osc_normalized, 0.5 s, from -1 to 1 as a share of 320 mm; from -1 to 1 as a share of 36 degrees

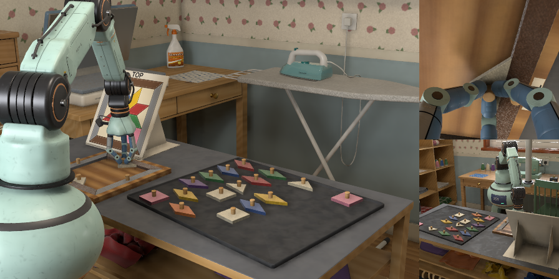R 482 324 812, 0 0 -100, 95 -32 0, 8, tips 0 -12 146, 10 6 146, -10 6 146. Base. Camera -631 -1018 1413, 72 63 -30, 65 -76 -2

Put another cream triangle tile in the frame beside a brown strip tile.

[0.000, -0.003, 0.035, 0.000, 0.000, 0.000, 0.67, 0.000, -0.038, 0.006, 0.042, 0.021, 0.011, -0.041, 0.024, 0.011, 0.000, 0.000, 0.000]
